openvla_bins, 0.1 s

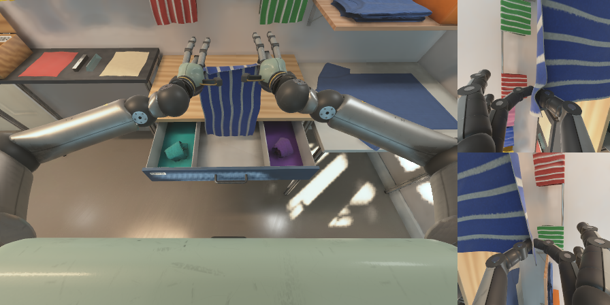R 103 -295 573, -21 -69 69, -1 -71 -71, 0, tips 0 -8 143, 23 78 145, 0 4 143, -23 78 145. L -88 -286 583, 20 -69 70, 0 71 70, 0, tips 0 7 142, 23 -78 145, 0 -5 144, -23 -78 145. Base. Head 0 57. Camera 1451, 0 -54 -84

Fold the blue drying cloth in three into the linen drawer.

128 134 128 126 128 128 0 128 128 128 128 128 128 128 128 128 128 128 128 128 134 129 126 129 127 0 128 128 128 128 128 128 128 128 128 128 128 128 128 128 128 128 128
